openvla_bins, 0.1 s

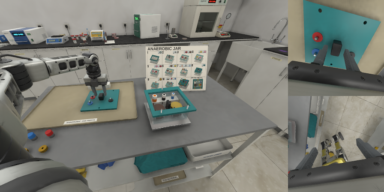R 361 48 89, 0 78 62, 68 46 -57, 110. L -264 -14 660, 0 79 62, 100 -5 8, 46. Base. Camera 452, 0 -78 -62

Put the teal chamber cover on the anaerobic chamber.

128 128 128 128 128 128 255 128 132 131 128 128 128 107 128 128 128
